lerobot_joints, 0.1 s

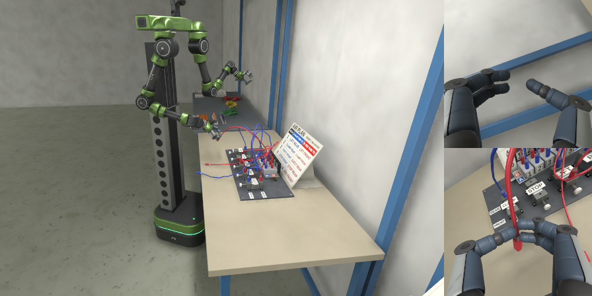R joints -9 -35 111 73 -47 39, 373 -81 160, 72 21 -66, 11 -97 -20, 1, tips 0 -10 129, 12 7 130, -12 9 130. L joints 74 13 115 40 -101 -80, 406 609 462, 97 -18 -16, -7 41 -91, 23, tips 0 21 130, 12 -20 130, -12 -20 131. Torso joints 840. Base. Camera 956 -1629 804, -32 86 -40, 94 35 0
{"right_j1.pos": -9.3, "right_j2.pos": -34.8, "right_j3.pos": 110.6, "right_j4.pos": 72.9, "right_j5.pos": -47.2, "right_j6.pos": 39.1, "right_grip.pos": 1, "right_thumb_x.pos": 0.0, "right_thumb_y.pos": -10.3, "right_thumb_z.pos": 128.7, "right_index_x.pos": 11.5, "right_index_y.pos": 6.8, "right_index_z.pos": 130.4, "right_middle_x.pos": -11.5, "right_middle_y.pos": 8.6, "right_middle_z.pos": 129.6, "left_j1.pos": 74.0, "left_j2.pos": 12.9, "left_j3.pos": 114.6, "left_j4.pos": 40.2, "left_j5.pos": -100.6, "left_j6.pos": -79.6, "left_grip.pos": 19, "left_thumb_x.pos": 0.0, "left_thumb_y.pos": 20.8, "left_thumb_z.pos": 129.5, "left_index_x.pos": 11.5, "left_index_y.pos": -19.8, "left_index_z.pos": 130.4, "left_middle_x.pos": -11.5, "left_middle_y.pos": -19.7, "left_middle_z.pos": 130.8, "t1.pos": 840.1, "forward.pos": 0.0, "left.pos": 0.0, "turn_left.pos": 0.0}

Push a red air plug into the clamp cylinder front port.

{"right_j1.pos": -13.7, "right_j2.pos": -32.2, "right_j3.pos": 105.5, "right_j4.pos": 84.5, "right_j5.pos": -42.2, "right_j6.pos": 20.6, "right_grip.pos": 0, "right_thumb_x.pos": 0.0, "right_thumb_y.pos": -3.7, "right_thumb_z.pos": 124.7, "right_index_x.pos": 11.5, "right_index_y.pos": 1.6, "right_index_z.pos": 127.6, "right_middle_x.pos": -11.5, "right_middle_y.pos": 5.3, "right_middle_z.pos": 127.9, "left_j1.pos": 74.0, "left_j2.pos": 12.9, "left_j3.pos": 114.6, "left_j4.pos": 40.2, "left_j5.pos": -100.6, "left_j6.pos": -79.6, "left_grip.pos": 19, "left_thumb_x.pos": 0.0, "left_thumb_y.pos": 21.5, "left_thumb_z.pos": 129.3, "left_index_x.pos": 11.5, "left_index_y.pos": -19.9, "left_index_z.pos": 130.4, "left_middle_x.pos": -11.5, "left_middle_y.pos": -19.9, "left_middle_z.pos": 130.7, "t1.pos": 840.1, "forward.pos": 0.0, "left.pos": 0.2, "turn_left.pos": 0.0}
